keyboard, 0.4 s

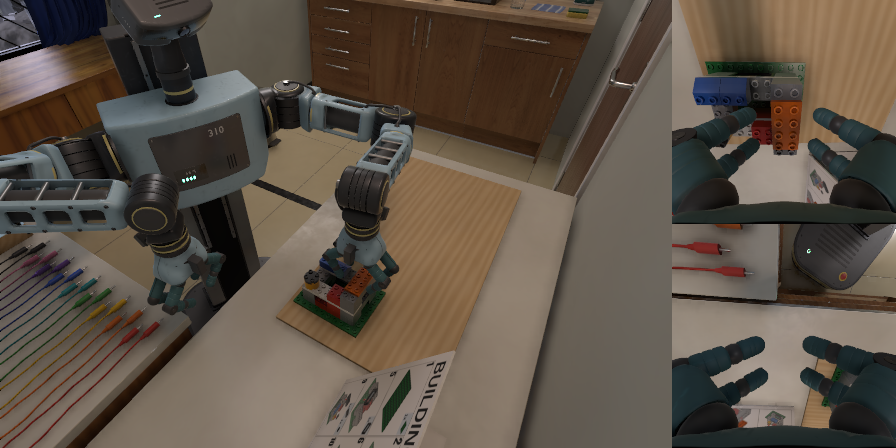R -269 565 403, 0 100 0, 46 0 89, 32, tips 19 -24 109, 19 24 109, -19 24 109, -19 -24 109. L 37 583 451, 0 100 0, 83 0 -55, 53, tips 19 35 119, 19 -34 119, -19 -34 119, -19 34 118. Base. Camera 1451, -1 69 72, 100 2 0

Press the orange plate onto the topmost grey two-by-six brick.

L> d8 r63 w84 z10 thumb 0 2 1 index 0 -1 1 middle 0 -1 1 ring 0 1 1
